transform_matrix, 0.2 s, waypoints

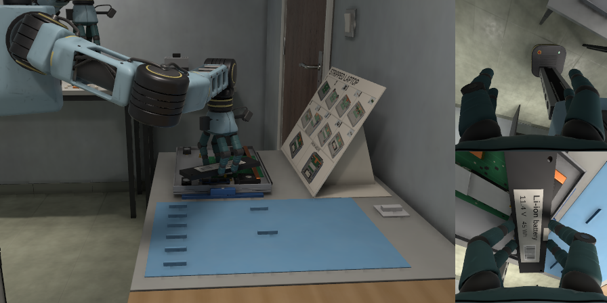R 448 -237 69, 0 -1 -100, 14 -99 1, 47, tips 19 -31 130, 19 32 131, -19 32 131, -19 -31 131. L 239 222 307, 0 0 -100, 0 -100 0, 112, tips 19 66 131, 19 -66 131, -19 -66 131, -19 66 131. Base. Camera -30 -1238 427, 43 86 -28, 90 -44 0
right matrix: 0.990 0.142 -0.005 0.448 0.142 -0.990 -0.007 -0.237 -0.006 0.007 -1.000 0.069; gripper: 0.047; thumb: 0.019 -0.031 0.130; index: 0.019 0.032 0.131; middle: -0.019 0.032 0.131; ring: -0.019 -0.031 0.131
left matrix: 1.000 0.000 -0.002 0.239 0.000 -1.000 0.002 0.222 -0.002 -0.002 -1.000 0.307; gripper: 0.112; thumb: 0.019 0.066 0.131; index: 0.019 -0.066 0.131; middle: -0.019 -0.066 0.131; ring: -0.019 0.066 0.131
base: 0.000 0.000 0.000

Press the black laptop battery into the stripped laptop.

right matrix: 0.827 0.562 0.003 0.444 0.562 -0.827 -0.002 -0.170 0.002 0.003 -1.000 0.071; gripper: 0.032; thumb: 0.019 -0.004 0.122; index: 0.019 -0.008 0.114; middle: -0.019 -0.008 0.114; ring: -0.019 0.007 0.115
left matrix: 1.000 0.000 -0.002 0.239 0.000 -1.000 0.002 0.223 -0.002 -0.002 -1.000 0.307
